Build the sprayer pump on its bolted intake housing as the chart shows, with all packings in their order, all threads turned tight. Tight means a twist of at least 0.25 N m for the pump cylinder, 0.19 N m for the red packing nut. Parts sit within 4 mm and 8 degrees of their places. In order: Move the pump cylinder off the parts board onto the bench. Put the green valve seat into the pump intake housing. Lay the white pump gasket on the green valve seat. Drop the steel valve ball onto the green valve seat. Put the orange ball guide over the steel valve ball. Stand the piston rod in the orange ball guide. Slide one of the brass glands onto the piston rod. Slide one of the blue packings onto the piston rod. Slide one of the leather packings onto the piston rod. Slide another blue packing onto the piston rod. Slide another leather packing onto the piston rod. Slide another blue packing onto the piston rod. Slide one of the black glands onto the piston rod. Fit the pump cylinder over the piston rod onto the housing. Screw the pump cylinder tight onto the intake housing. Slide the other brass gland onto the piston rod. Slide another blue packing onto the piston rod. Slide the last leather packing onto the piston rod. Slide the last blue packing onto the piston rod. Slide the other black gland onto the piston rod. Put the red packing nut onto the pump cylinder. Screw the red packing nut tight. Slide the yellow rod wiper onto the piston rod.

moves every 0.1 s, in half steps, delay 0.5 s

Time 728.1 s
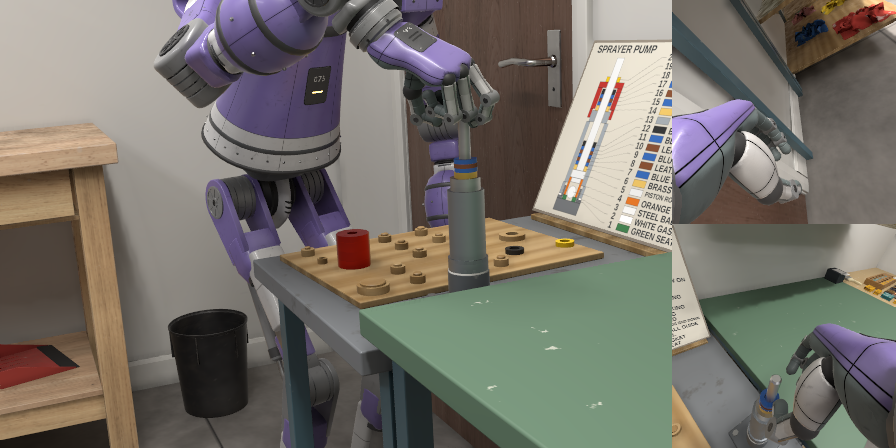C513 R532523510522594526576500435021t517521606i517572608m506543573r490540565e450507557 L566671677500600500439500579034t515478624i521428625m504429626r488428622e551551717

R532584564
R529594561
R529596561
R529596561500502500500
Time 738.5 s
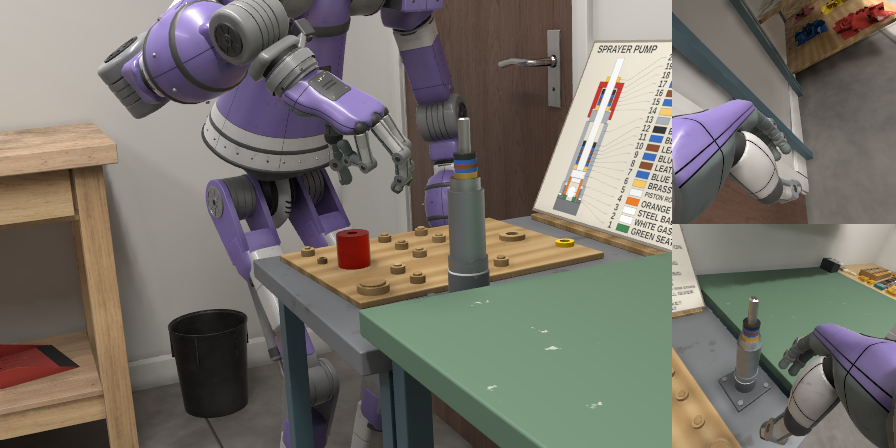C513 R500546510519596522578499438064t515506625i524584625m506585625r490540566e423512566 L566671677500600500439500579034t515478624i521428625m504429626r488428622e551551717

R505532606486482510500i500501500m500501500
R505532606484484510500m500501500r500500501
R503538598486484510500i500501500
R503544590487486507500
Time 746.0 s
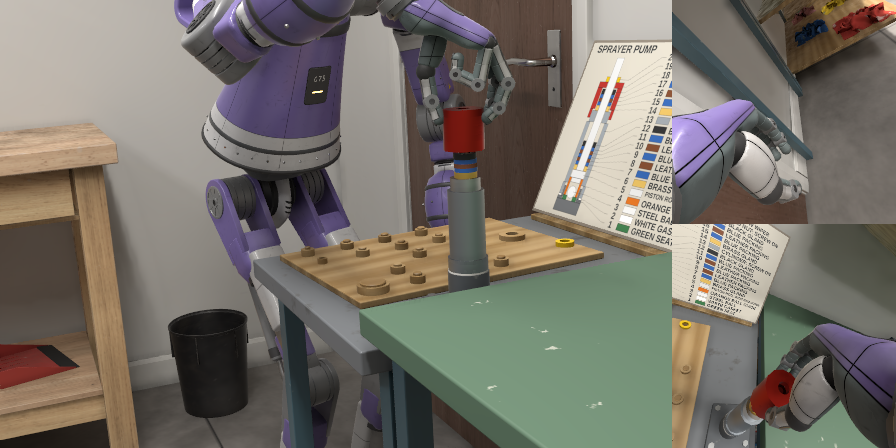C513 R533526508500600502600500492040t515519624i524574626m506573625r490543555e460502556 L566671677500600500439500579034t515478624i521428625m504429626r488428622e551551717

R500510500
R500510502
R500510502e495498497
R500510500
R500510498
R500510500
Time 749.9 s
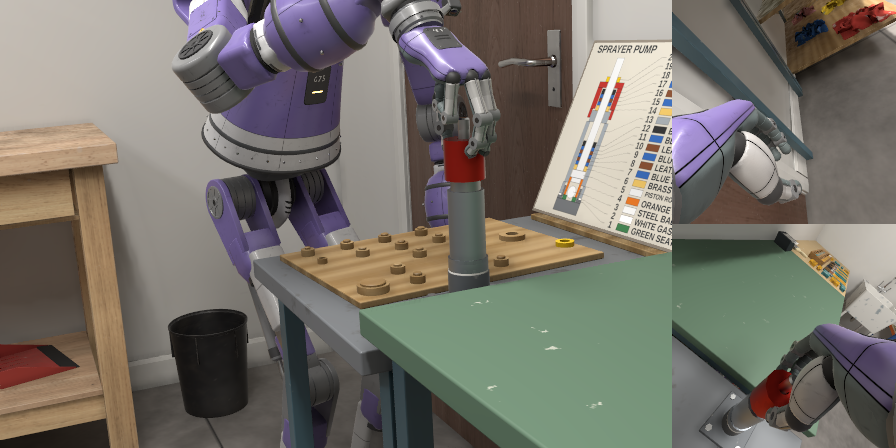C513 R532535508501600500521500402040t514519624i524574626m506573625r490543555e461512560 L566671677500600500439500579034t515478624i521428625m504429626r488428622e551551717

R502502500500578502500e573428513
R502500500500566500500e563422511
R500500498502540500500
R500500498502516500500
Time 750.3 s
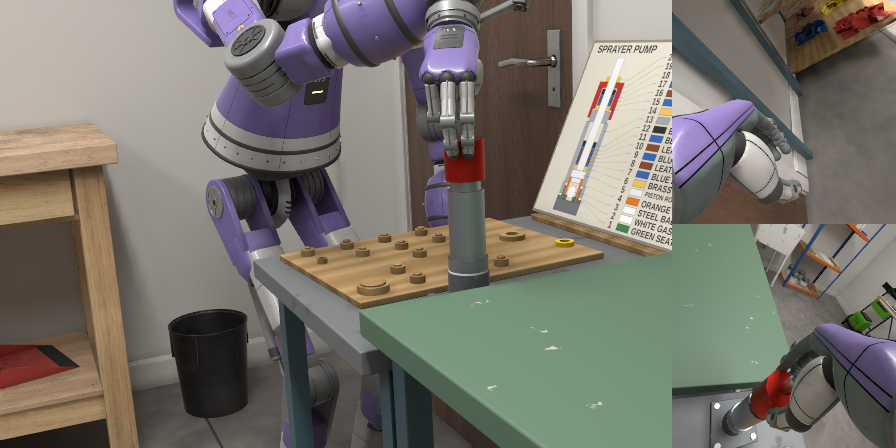C513 R532535508500600500455500410040t513518624i524574626m506573625r490543555e481508563 L566671677500600500439500579034t515478624i521428625m504429626r488428622e551552717

hold
hold
R502502500502492500500t503513498i500494499m500494499
R502502500502478500500t501504500i500498500m500498500
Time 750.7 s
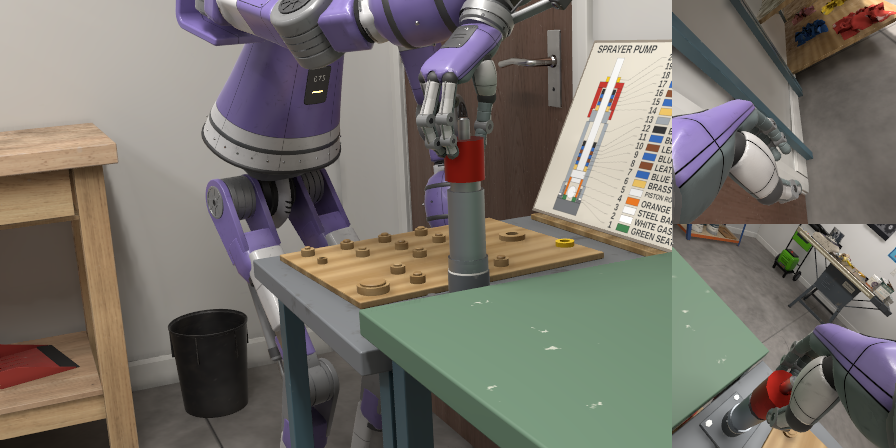C513 R532535508500600499416499445040t513518624i524574626m506573625r490543555e493495565 L566671677500600500439500579034t515478624i521428625m504429626r488428622e551551717

R501500498501450498500t500499500i500501500m500501500
R501502498501422498500t499499500i500501500m500501500
R500502500502402500500t500498500i500502500m500502500e390532463
R498502500500392500500t499498500i500503500m500502500
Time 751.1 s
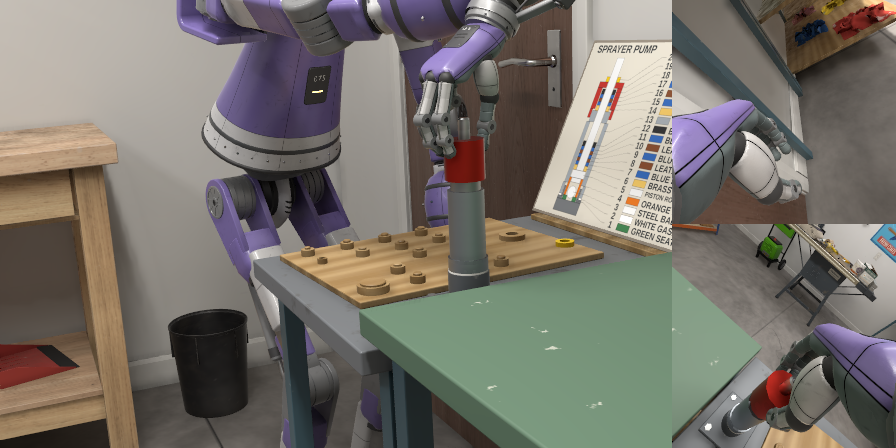C513 R532535508499600500415499448040t514518624i524574626m506573625r490543555e493495565 L566671677500600500439500579034t515478624i521428625m504429626r488428622e551551717

R498500500502388500500
R498500500502388500500
R500500500502386500500t501500500m500501500r500498505e405496490
R500500500502388500500t501501500r500497506
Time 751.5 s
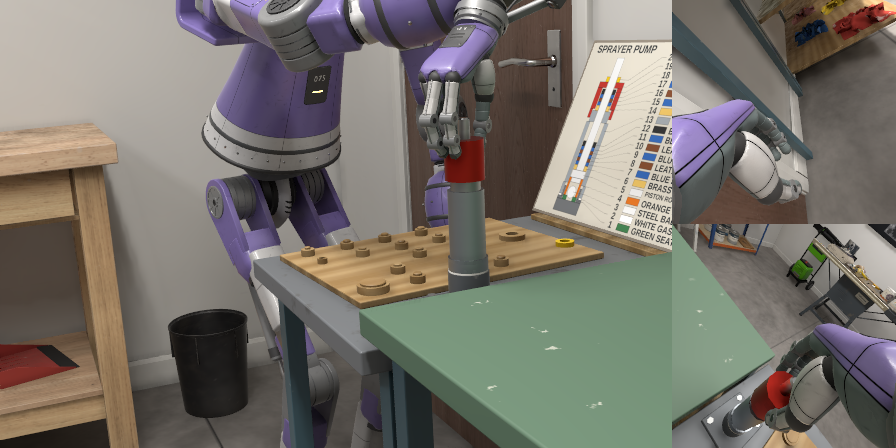C513 R533536508500600500442500419044t514516625i524575626m506575626r490543555e477502560 L566671677500600500439500579034t515478624i521428625m504429626r488428622e551551717

R500498500502388500500r500497507
R500500498501392498500t501501500r500500506
R499498496501394498500
R499498496501392498500r500501502
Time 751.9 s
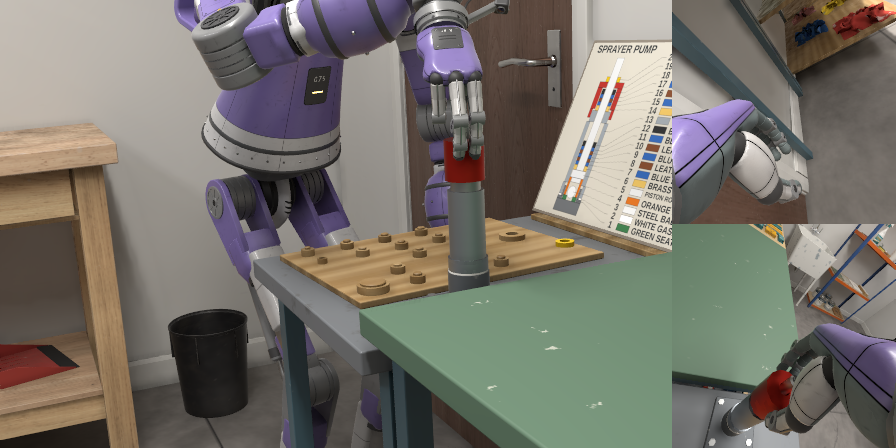C513 R532536508499600500528500404048t513514625i524578626m506577626r490542556e456504556 L566671677500600500439500579034t515478624i521428625m504429626r488428622e551551717

R501496498501398498500
R502498500501408498500
R502500500500416498500
R502500500500440498500r500500501
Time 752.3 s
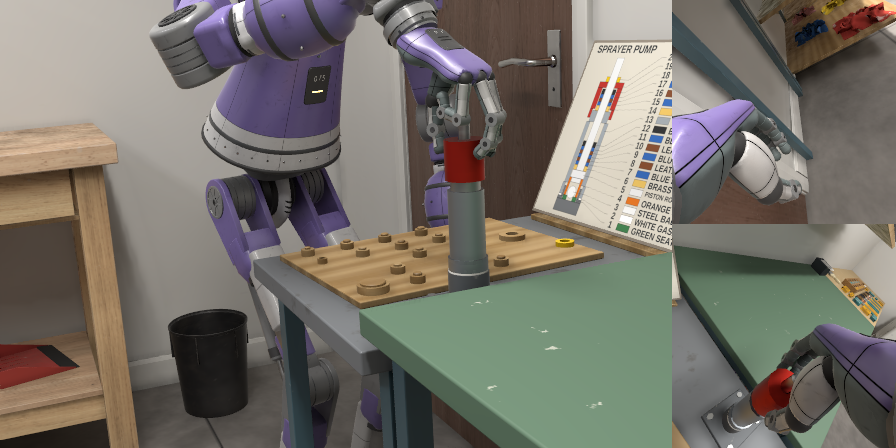C513 R532536508498600500583501444048t514515625i524578626m506578626r490540564e449502556 L566671677500600500439500579034t515478624i521428625m504429626r488428622e551551716

R500498500500470500500
hold
hold
R500502500
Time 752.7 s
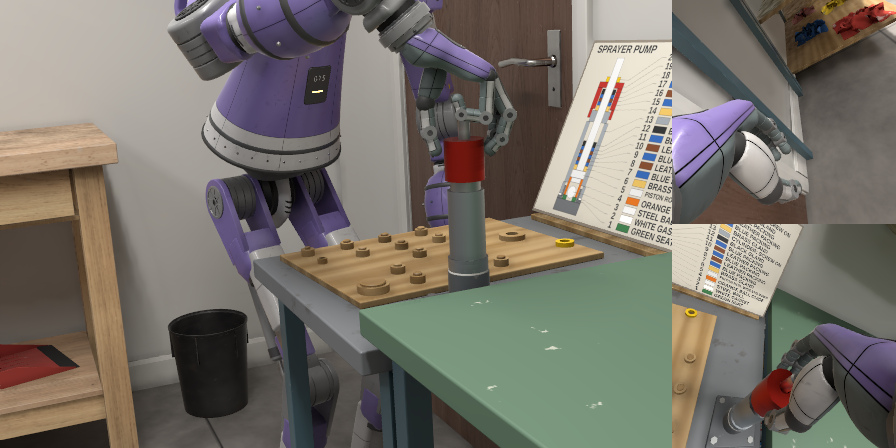C513 R532536508500600501599500510048t515515625i524578626m506578626r490541565e463498555 L566671677500600500439500579034t515478624i521428625m504429626r488428622e551551716

hold
hold
hold
R500502500
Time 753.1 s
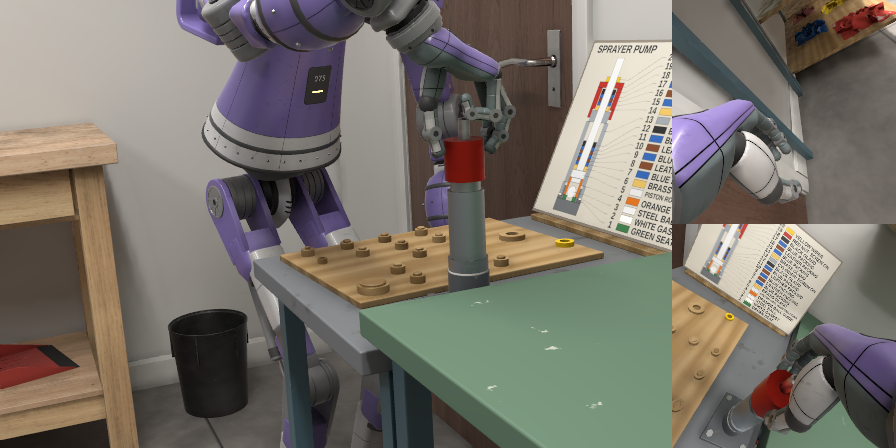C513 R532535508500600501595500531048t515515625i524578626m506578626r490541566e468495555 L566671677500600500439500579034t515478624i521428625m504429626r488428622e551551716

hold
hold
hold
R500498498500506500500t500504500i500495500m500495500
R500498498500512500500t500505500i500494500m500494500
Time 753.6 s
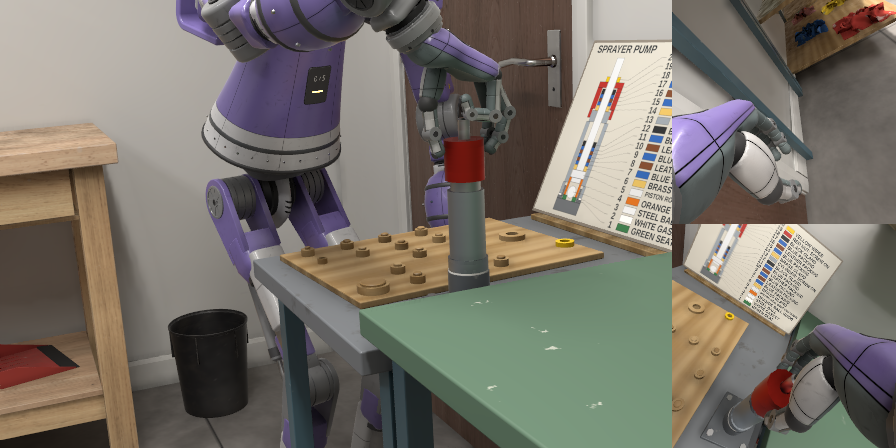C513 R532536508500600501595500530048t515515625i524578626m506578626r490541566e468495555 L566671677500600500439500579034t515478624i521428625m504429626r488428622e551551716

R500498500500518500500t500505500i500494500m500494500
R498500500498528500500i500497499m500497499
R498500499498556500500t502512498i499494498m500494497r500500498
R498500499500586500500t503520496i498490498m500491497r500500497e414524501
R498500500500602498500t503522495i498488498m500489497
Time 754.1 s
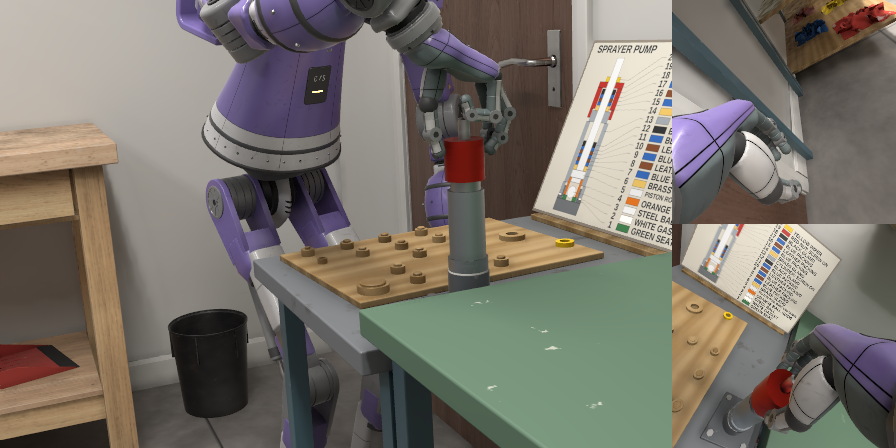C513 R533536508500600501597500525043t514517625i524575626m506575626r490541566e466496555 L566671677500600500439500579034t515478624i521428625m504429626r488428622e551551716

R500500502500606498500t503522495i498487498m500488497r500500497e454524507
R500500502500606498500r500500497
R502500500500610498500
R502500500500612500500r500500497
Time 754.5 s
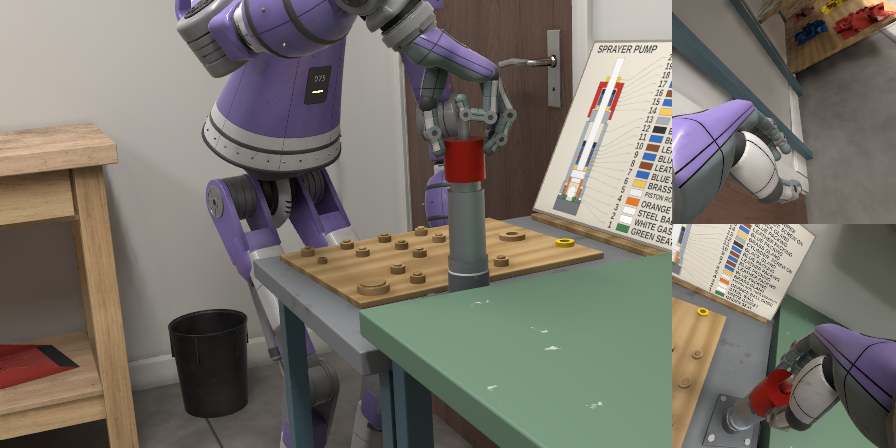C513 R532536508499600500599501489040t515519624i524575625m506574625r490541564e455500555 L566671677500600500439500579034t515478624i521428625m504429626r488428622e551551717

R502500500500612500500
R502500500500612500500e579496503
R502500500498610500500m500490497r500501497
R502498500499610502500
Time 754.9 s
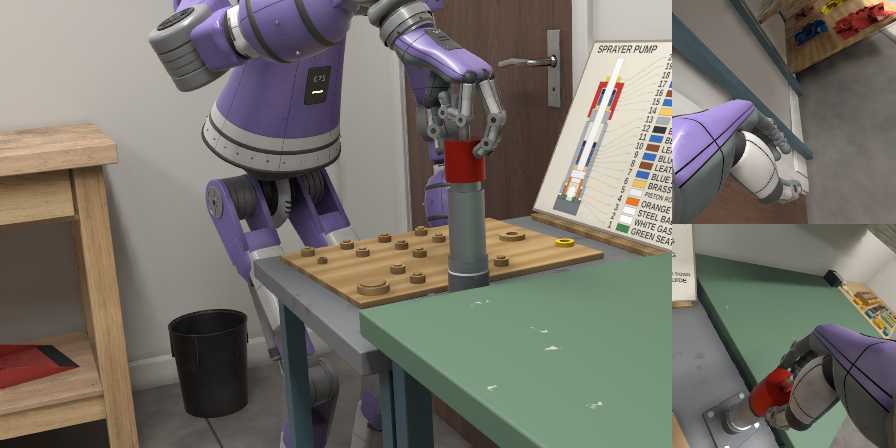C513 R532536508500600500565500424039t515519624i524575626m506573626r490541561e450504556 L566671677500600500439500579034t515478624i521428625m504429626r488428622e551551717

R502498500500612502500
R502498500500604502500r500501499e612468528
R502498500499588502500
R502498500499576502500
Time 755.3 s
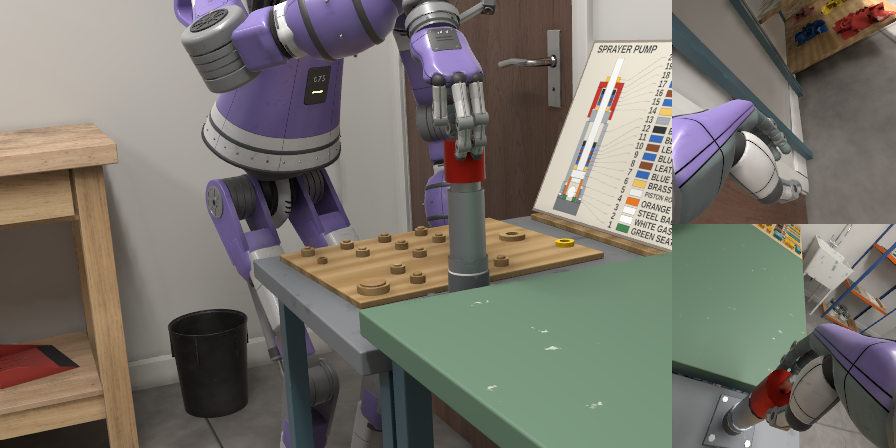C513 R532536508501600500491501400039t514518624i524573626m506572625r490541558e464504557 L566671677500600500439500579034t515478624i521428625m504429626r488428622e551551717

R502498500500546500500t506523495r500501500
R502498500500518500500
hold
Rt507523495
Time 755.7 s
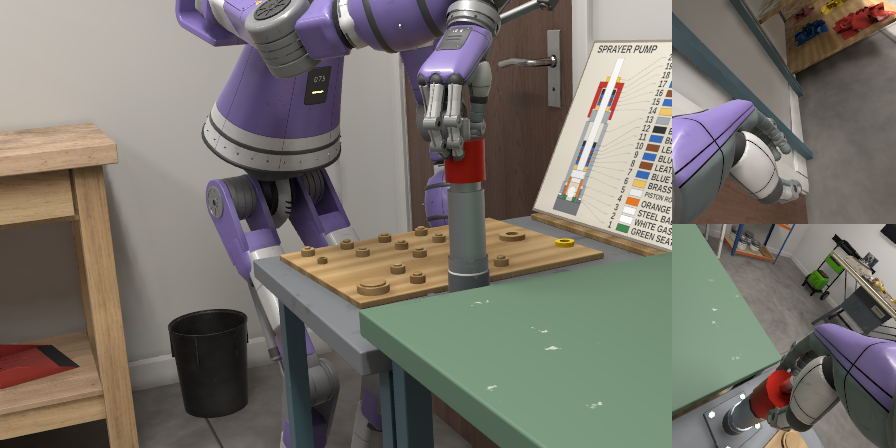C513 R532536508500600500427500431039t513518624i524573626m506573625r490542556e486499562 L566671677500600500439500579034t515478624i521428625m504429626r488428622e551551717

R500500500
hold
hold
hold
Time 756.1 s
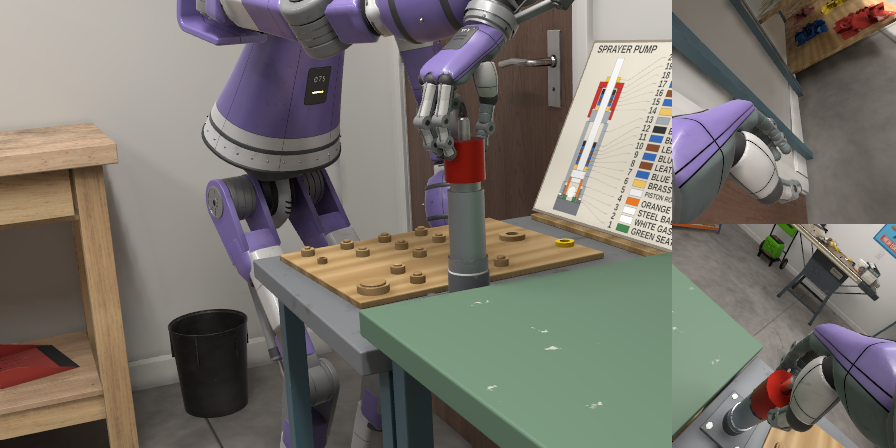C513 R532536508501600500415500448040t513519624i524573626m506573626r490543556e493496565 L566671677500600500439500579034t515478624i521428625m504429626r488428622e551551717

R501500498500492500500t505519496i499491498m500492497
R503498497500480502500t502507499i500497499m500497499
R503498497500450502500t500499500i500501500m500501500
R501498498500422500500i500501500
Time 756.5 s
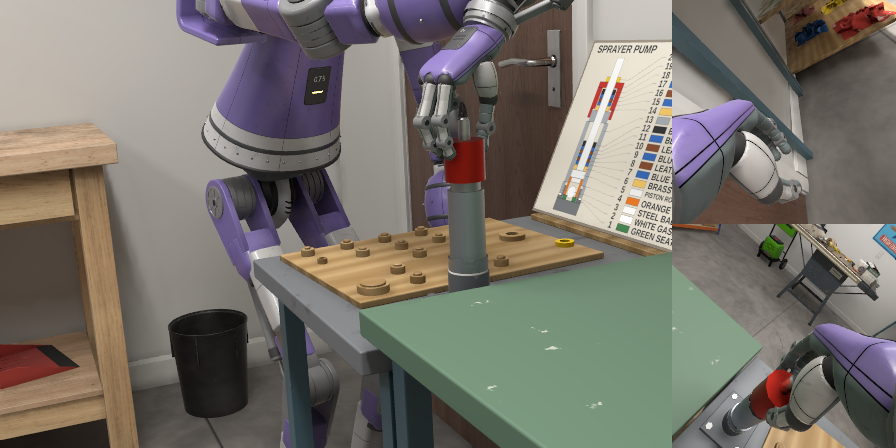C513 R532536508501600500415500448040t514518624i524573626m506573625r490543556e493496565 L566671677500600500439500579034t515478624i521428625m504429626r488428622e551551717

R500500498502404500500t500498500i500501500m500501500
R498500500502394501500t500498500i500502500m500501500e392522471
R499500502500388502500t499498500i500503500m500503500
R499500502500388500500t499498500
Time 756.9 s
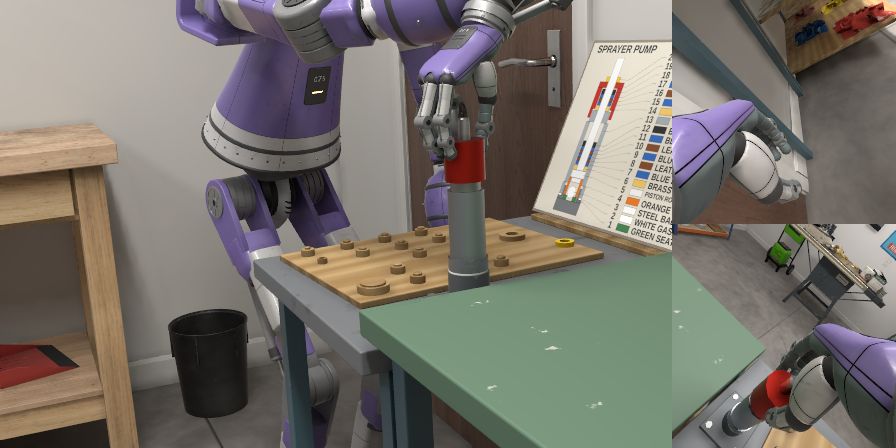C513 R533536508500600499425500434042t514517624i524575625m505574626r490543556e488499563 L566671677500600500439500579034t515478624i521428625m504429626r488428622e551551717

R500502500502388500500t500499500r500499502e407498490
R500500500502388500500t501501500m501501500r500498506
R498500500502388500500t501502500r500497507
R498500499502388500500r500498506
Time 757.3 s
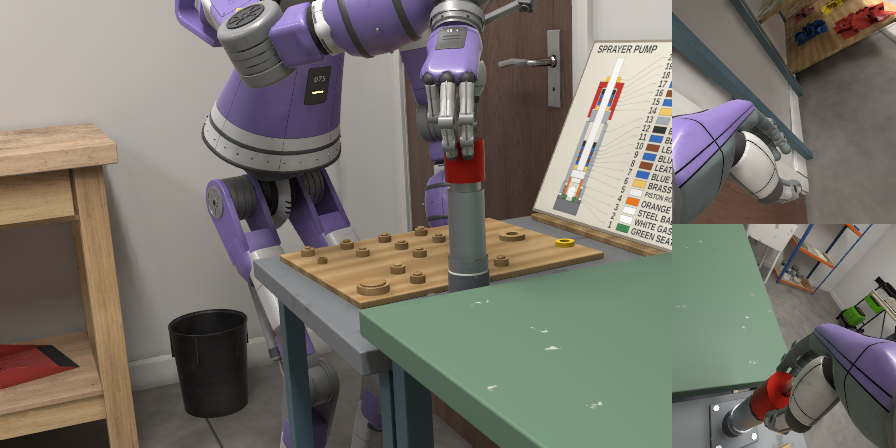C513 R533536508500600500488499401047t514514625i524577626m505576626r490543556e466505557 L566671677500600500439500579034t515478624i521428625m504429626r488428622e551551717

R499500496501394498500r500499504
R501498498500394498500
R502500500500396498500r500500502
R500500498500408500500
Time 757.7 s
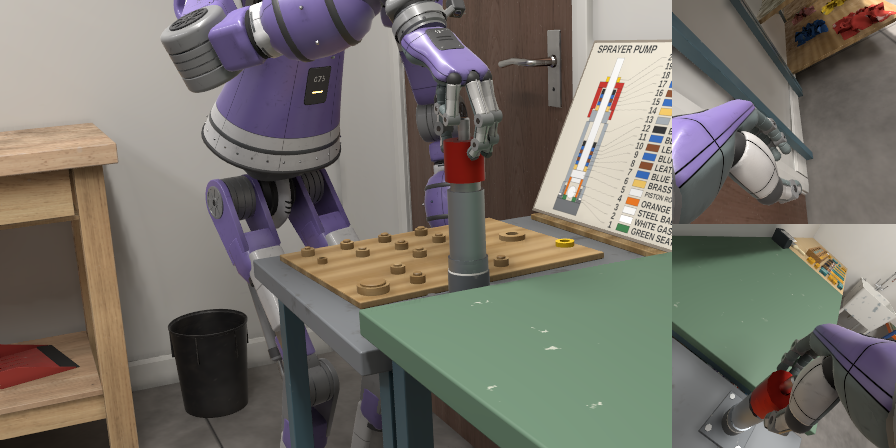C513 R532536508499600500571501429048t515515625i524578626m506578626r490541562e450504556 L566671677500600500439500579034t515478624i521428625m504429626r488428622e551551717

R500500498500416500500
R502498501500440500500
R500498502500472500500
hold
